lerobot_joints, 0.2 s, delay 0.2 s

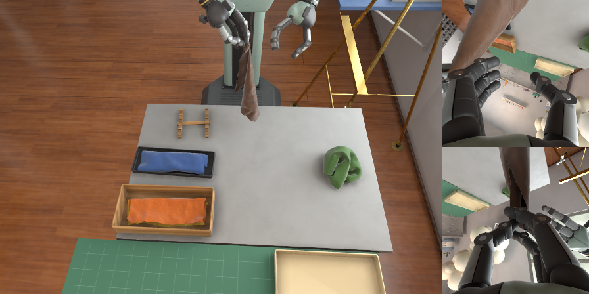R joints 130 29 -99 83 -56 36 14, 618 2 1193, 26 61 -74, -90 44 5, 0, tips 0 -3 144, 23 -8 143, 0 11 149, -23 -5 143. L joints 145 51 -116 117 -50 8 71, 596 146 1146, 64 -39 -66, 20 92 -35, 50, tips 0 35 145, 23 -34 146, 0 -33 147, -23 -33 147. Torso joints 607. Base. Camera 1445 10 1870, -54 -6 -84, -6 100 -4
{"right_j1.pos": 129.6, "right_j2.pos": 28.6, "right_j3.pos": -98.9, "right_j4.pos": 82.9, "right_j5.pos": -56.0, "right_j6.pos": 36.3, "right_j7.pos": 13.9, "right_grip.pos": 0, "right_thumb_x.pos": 0.0, "right_thumb_y.pos": -3.0, "right_thumb_z.pos": 143.9, "right_index_x.pos": 23.0, "right_index_y.pos": -8.0, "right_index_z.pos": 142.6, "right_middle_x.pos": 0.0, "right_middle_y.pos": 10.5, "right_middle_z.pos": 149.1, "right_ring_x.pos": -23.0, "right_ring_y.pos": -5.4, "right_ring_z.pos": 143.1, "left_j1.pos": 145.3, "left_j2.pos": 51.2, "left_j3.pos": -116.1, "left_j4.pos": 117.1, "left_j5.pos": -50.4, "left_j6.pos": 8.0, "left_j7.pos": 70.8, "left_grip.pos": 40, "left_thumb_x.pos": 0.0, "left_thumb_y.pos": 34.6, "left_thumb_z.pos": 145.1, "left_index_x.pos": 23.0, "left_index_y.pos": -33.6, "left_index_z.pos": 146.5, "left_middle_x.pos": 0.0, "left_middle_y.pos": -33.3, "left_middle_z.pos": 146.8, "left_ring_x.pos": -23.0, "left_ring_y.pos": -33.3, "left_ring_z.pos": 146.6, "t1.pos": 607.1, "forward.pos": 0.0, "left.pos": 0.0, "turn_left.pos": 0.0}

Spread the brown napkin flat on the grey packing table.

{"right_j1.pos": 129.3, "right_j2.pos": 28.9, "right_j3.pos": -97.0, "right_j4.pos": 81.4, "right_j5.pos": -60.5, "right_j6.pos": 35.9, "right_j7.pos": 25.0, "right_grip.pos": 0, "right_thumb_x.pos": 0.0, "right_thumb_y.pos": 10.8, "right_thumb_z.pos": 135.9, "right_index_x.pos": 23.0, "right_index_y.pos": -8.3, "right_index_z.pos": 142.4, "right_middle_x.pos": 0.0, "right_middle_y.pos": -6.4, "right_middle_z.pos": 142.1, "right_ring_x.pos": -23.0, "right_ring_y.pos": -5.7, "right_ring_z.pos": 142.9, "left_j1.pos": 141.1, "left_j2.pos": 56.2, "left_j3.pos": -116.7, "left_j4.pos": 119.3, "left_j5.pos": -42.9, "left_j6.pos": 5.1, "left_j7.pos": 62.0, "left_grip.pos": 40, "left_thumb_x.pos": 0.0, "left_thumb_y.pos": 34.8, "left_thumb_z.pos": 145.1, "left_index_x.pos": 23.0, "left_index_y.pos": -33.7, "left_index_z.pos": 146.4, "left_middle_x.pos": 0.0, "left_middle_y.pos": -32.3, "left_middle_z.pos": 146.8, "left_ring_x.pos": -23.0, "left_ring_y.pos": -32.3, "left_ring_z.pos": 146.6, "t1.pos": 607.1, "forward.pos": 0.2, "left.pos": -0.1, "turn_left.pos": 0.0}
